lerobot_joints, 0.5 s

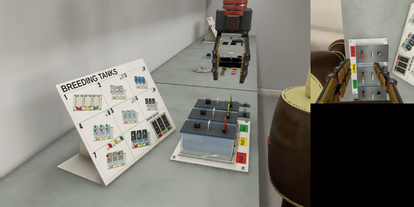R joints -29 -15 25 120 0 50 -60, 352 181 274, 0 0 -100, 100 -1 0, 60. Torso joints 277. Base. Camera 315 1013 479, 28 -90 -34, -95 -30 -1
{"j1.pos": -29.2, "j2.pos": -14.9, "j3.pos": 25.2, "j4.pos": 119.9, "j5.pos": 0.1, "j6.pos": 49.7, "j7.pos": -60.3, "grip.pos": 46, "t1.pos": 277.1, "forward.pos": 0.0, "left.pos": 0.0, "turn_left.pos": 0.0}

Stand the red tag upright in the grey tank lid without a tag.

{"done": true}
